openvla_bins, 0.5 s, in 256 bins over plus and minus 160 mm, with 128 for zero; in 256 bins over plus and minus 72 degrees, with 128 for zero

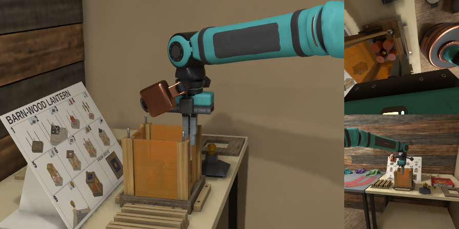R 45 63 1220, 1 97 24, 96 5 -26, 4. Camera 518, -2 -97 -24

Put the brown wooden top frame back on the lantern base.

127 117 125 128 128 128 55
